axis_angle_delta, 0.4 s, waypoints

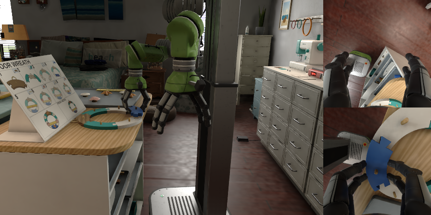R 299 155 37, 1 0 -100, 96 27 1, 45, tips 18 -30 146, 18 31 146, -18 31 146, -18 -31 146. L 170 619 120, 0 0 -100, 95 33 0, 126, tips 18 74 147, 18 -74 147, -18 -74 147, -18 74 147. Base. Camera 297 1309 359, -10 -96 -26, -100 10 1

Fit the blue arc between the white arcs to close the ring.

right position: -0.1 0.0 -1.8; rotation: -0.32 0.95 -0.05 0.2; gripper: 3.0; thumb: 0.0 1.0 -0.3; index: 0.0 -1.4 -0.3; middle: 0.0 -1.5 -0.4; ring: 0.0 1.5 -0.3
left position: 0.1 0.1 0.0
base: 0.0 0.0 0.0
